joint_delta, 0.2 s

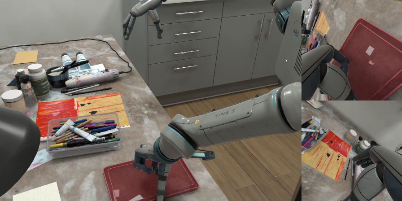R joints 151 43 37 105 -58 -54 50, 575 -166 246, 0 0 -100, 98 22 0, 93, tips 15 -10 122, 21 103 119, 4 105 123, -13 105 119, -28 101 98. L joints 134 54 18 110 -56 -22 -48, 526 251 -1, 25 24 -94, -35 93 14, 93, tips 17 28 116, 19 -31 74, 3 -136 100, -8 -26 68, -19 -29 65. Torso joints 708. Camera 493 765 570, 5 -85 -53, -100 -6 0

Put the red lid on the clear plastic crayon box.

R499499500499500500500500 L498494498498499500504485t500493502i500500500m501504502r499500501l502500499
